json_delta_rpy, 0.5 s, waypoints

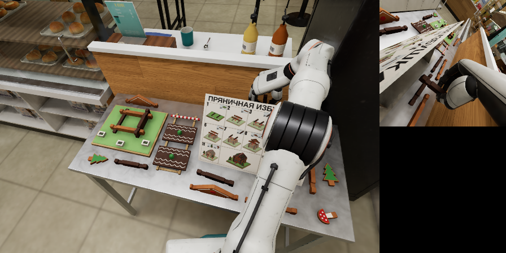R 678 -234 133, 12 -15 -98, 28 95 -11, 12, tips 22 51 176, 34 84 177, 9 83 177, -14 60 80, -31 59 72. Base. Camera 60 41 837, 60 6 -80, -2 -100 -9

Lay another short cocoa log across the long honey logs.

{"arm": {"position": {"x": 54.8, "y": 189.4, "z": 3.4}, "rotation": {"roll": 0.4, "pitch": -0.3, "yaw": 0.1}, "grip": 0.00, "thumb": {"thumb_x": 0.9, "thumb_y": 10.4, "thumb_z": -3.5}, "index": {"index_x": -1.0, "index_y": -5.2, "index_z": -1.6}, "middle": {"middle_x": -0.4, "middle_y": -5.8, "middle_z": -2.3}, "ring": {"ring_x": -0.2, "ring_y": 0.4, "ring_z": -0.4}, "little": {"little_x": 0.6, "little_y": 0.0, "little_z": 0.0}}, "base": {"forward": 0.1, "left": -0.1, "turn_left": 0.0}}
